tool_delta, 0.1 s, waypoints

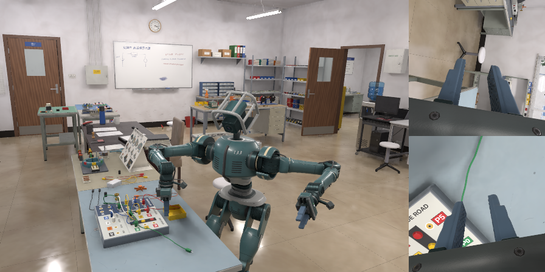R -161 685 1310, 2 99 -15, 5 -16 -99, 30. L 402 613 1112, -52 36 -78, -40 -90 -14, 30. Base. Camera 846, 1 23 97, 100 -2 0

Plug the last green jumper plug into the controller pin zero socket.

R529520507496526518500 L500500500 B500500500
